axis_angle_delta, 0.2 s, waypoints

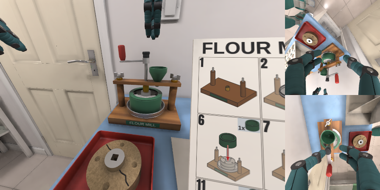R 513 -136 1120, 0 -1 -100, -92 39 0, 34, tips 0 -26 145, 12 25 146, -12 25 146. L 449 166 1083, 16 -40 -90, 93 37 0, 55, tips 0 36 146, 12 -36 147, -12 -36 146. Base. Head -14 24. Camera 198 -23 1065, 88 -23 -41, -25 -97 0

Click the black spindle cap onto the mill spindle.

right position: -4.3 -1.9 1.3; rotation: -0.15 0.98 0.10 0.2; gripper: 3.4; thumb: 0.0 0.0 0.0; index: 0.0 0.0 0.0; middle: 0.0 0.0 0.0
left position: 0.0 0.0 0.0; rotation: 0.81 0.56 0.20 0.1; gripper: 5.5; thumb: 0.0 0.0 0.0; index: 0.0 0.0 0.0; middle: 0.0 0.0 0.0
base: 0.0 0.0 0.0
